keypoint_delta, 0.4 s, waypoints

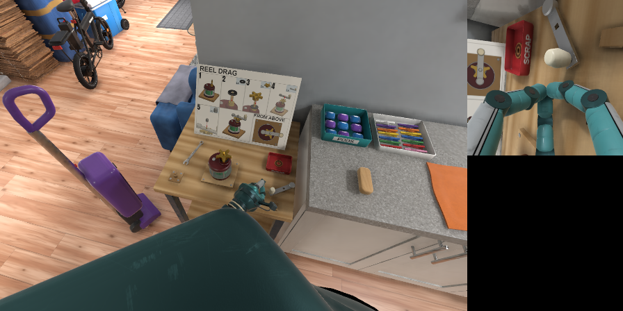R 101 716 378, 49 55 67, -47 82 -33, 2, tips 0 -7 152, 9 5 152, -9 5 152. Base. Head 66 54. Camera 751, 0 81 59, 100 0 0

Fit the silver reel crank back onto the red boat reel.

R490525451486455531498452535t500501501i497499499m503498498
